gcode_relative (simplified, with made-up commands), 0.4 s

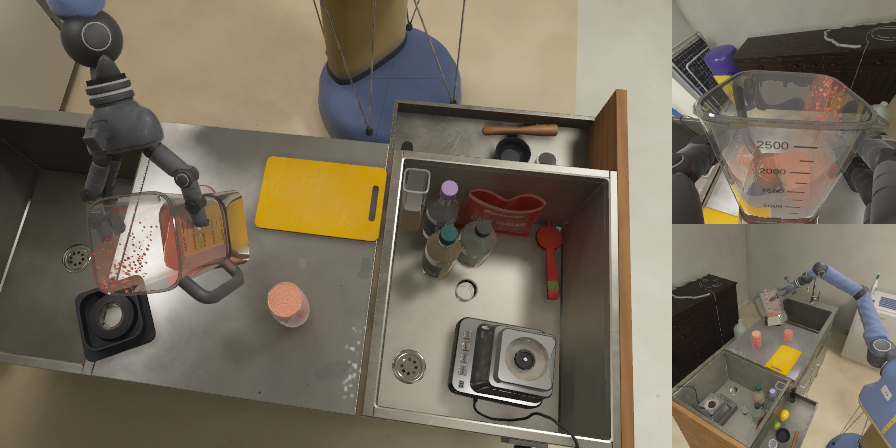R 492 -881 1256, 70 -33 -64, -57 -79 -22, 126, tips 0 -75 177, 15 74 178, -15 72 178. Camera 913 -792 2041, -30 15 -94, 60 80 -6

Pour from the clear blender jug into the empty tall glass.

G91 G1 X46.0 Y-36.9 Z-36.2 A-10.0 B3.3 C-4.8 S111.2
